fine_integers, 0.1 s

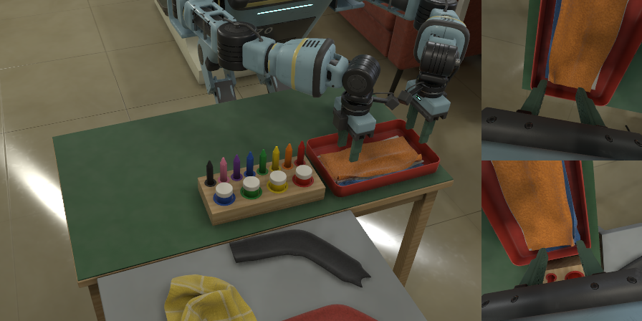R 657 -38 860, 1 0 -100, 100 -2 1, 49. L 656 157 862, 0 -1 -100, -100 1 0, 49. Base. Camera 1516 -652 1731, -69 27 -67, 36 93 1
65688,-3779,86037,22359,22021,81,4889,65602,15726,86154,22116,-22228,102,4913,0,0,0

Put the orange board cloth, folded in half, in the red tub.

62664,-3847,87959,22330,22042,39,5530,62646,15700,88073,22118,-22201,30,5555,0,-17,0
